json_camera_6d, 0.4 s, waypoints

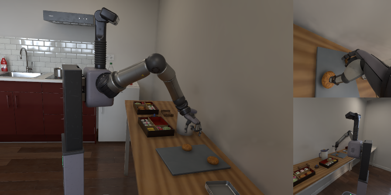R 256 195 1137, -7 97 25, 88 18 -44, 42, tips 12 2 105, 12 77 105, 5 37 62, -8 34 55. Base. Camera 557, 7 -97 -25
{"arm": {"position": [0.256, 0.195, 1.137], "rotation": [0.471, -0.190, 0.861, 0.879, 0.176, -0.443], "gripper": 0.042, "thumb": [0.012, 0.002, 0.105], "index": [0.012, 0.077, 0.105], "middle": [0.005, 0.037, 0.062], "ring": [-0.008, 0.034, 0.055]}, "base": [0.000, 0.000, 0.000]}

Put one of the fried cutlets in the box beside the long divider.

{"arm": {"position": [0.333, 0.266, 1.014], "rotation": [0.354, -0.213, 0.911, 0.933, 0.148, -0.328], "gripper": 0.042, "thumb": [0.013, 0.002, 0.105], "index": [0.013, 0.077, 0.105], "middle": [0.005, 0.037, 0.062], "ring": [-0.008, 0.034, 0.055]}, "base": [0.000, 0.000, 0.000]}
